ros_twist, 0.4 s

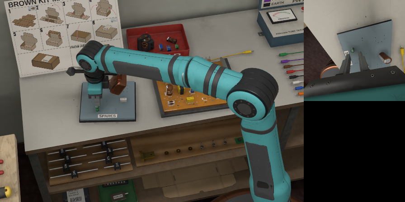R 490 560 875, 0 0 -100, 99 -13 0, 23. Camera -687 559 2287, 62 -10 -77, -16 -99 1

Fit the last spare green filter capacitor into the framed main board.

twist: {linear: {x: -0.005, y: 0.008, z: -0.016}, angular: {x: -0.01, y: 0.01, z: 0.01}}
gripper: {position: 0.023}
